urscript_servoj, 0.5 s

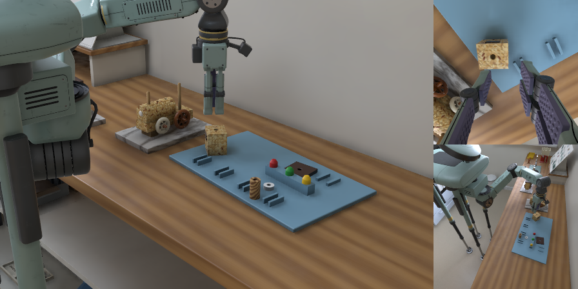R joints -70 110 71 109 65 101 -12, 646 84 142, 0 1 -100, -54 -84 -1, 38. Torso joints 618. Base. Camera -169 -967 632, 56 72 -41, 79 -62 1
servoj([-1.2216, 1.9128, 1.2422, 1.8941, 1.1393, 1.7608, -0.2008])
rq_move(175)
set_torso([0.618])
set_base([0.000, 0.000, 0.0000])

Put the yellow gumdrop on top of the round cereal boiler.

servoj([-0.9657, 1.8968, 1.2918, 1.8956, 1.1706, 1.7190, -0.0718])
set_base([0.000, 0.000, 0.0001])
